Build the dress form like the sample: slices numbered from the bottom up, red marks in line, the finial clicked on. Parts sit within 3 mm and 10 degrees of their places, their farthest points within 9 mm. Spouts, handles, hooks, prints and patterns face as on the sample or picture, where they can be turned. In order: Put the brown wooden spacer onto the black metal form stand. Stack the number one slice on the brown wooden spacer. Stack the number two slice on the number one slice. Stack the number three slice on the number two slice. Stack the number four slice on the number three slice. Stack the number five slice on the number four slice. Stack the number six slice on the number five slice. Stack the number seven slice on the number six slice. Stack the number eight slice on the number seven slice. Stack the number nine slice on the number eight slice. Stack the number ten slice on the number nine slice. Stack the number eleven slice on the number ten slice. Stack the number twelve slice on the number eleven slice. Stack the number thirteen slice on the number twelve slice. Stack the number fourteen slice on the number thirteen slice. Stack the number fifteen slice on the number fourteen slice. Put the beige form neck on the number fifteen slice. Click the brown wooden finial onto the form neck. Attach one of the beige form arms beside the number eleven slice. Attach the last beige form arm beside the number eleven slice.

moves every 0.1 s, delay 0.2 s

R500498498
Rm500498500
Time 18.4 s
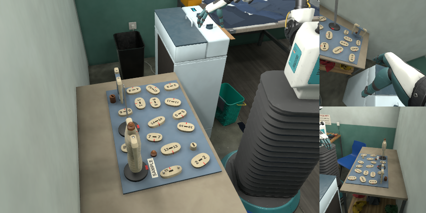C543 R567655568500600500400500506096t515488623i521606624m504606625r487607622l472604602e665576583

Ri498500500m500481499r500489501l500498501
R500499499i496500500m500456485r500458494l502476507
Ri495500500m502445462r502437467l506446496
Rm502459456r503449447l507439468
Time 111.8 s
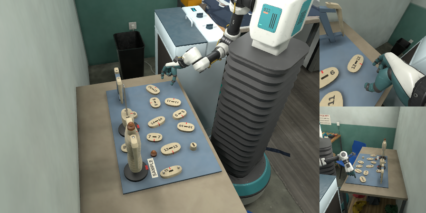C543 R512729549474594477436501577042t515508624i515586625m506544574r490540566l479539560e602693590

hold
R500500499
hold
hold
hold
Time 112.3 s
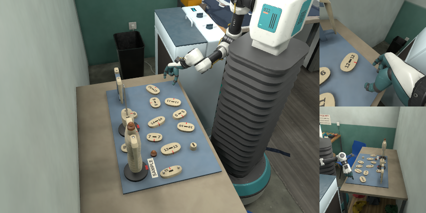C543 R514731552473594479439500579042t515508624i515586625m506544574r490540566l479539560e605692592

hold
R499499497
hold
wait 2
B501502500
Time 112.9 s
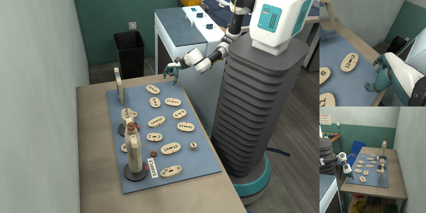C543 R513731552473594479439500579042t515508624i515586625m506544574r490540566l479539560e605692591

B506510500
R500499498 B512521500
B519533500
B525542500
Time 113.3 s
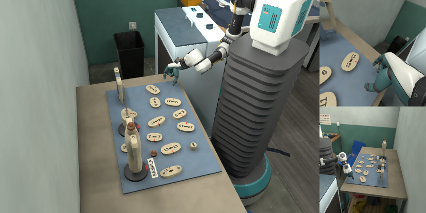C543 R514732550473594479439500579042t515508624i515586625m506544574r490540566l479539560e606692590

B530550500
B533555500
B533556501
B532555501
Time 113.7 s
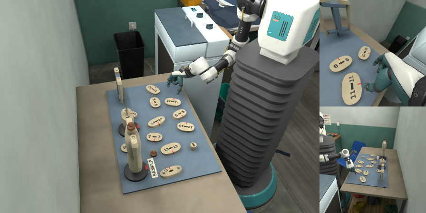C543 R519731528473594479439500579042t515508624i515586625m506544574r490540566l479539560e611692570

B530551500
B526544500
B521536500
B515525500
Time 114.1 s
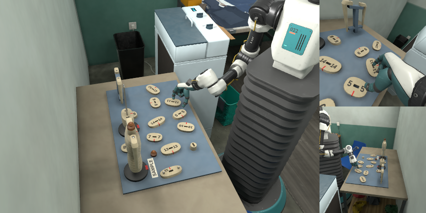C543 R526731503473594479439500579042t515508624i515586625m506544574r490540566l479539560e616692546

B508513500
hold
hold
hold
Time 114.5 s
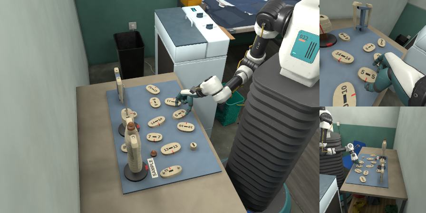C543 R528731492473594480439499579042t515508624i515586625m506544574r490540566l479539560e619692533

hold
R502498496500500500500
hold
hold
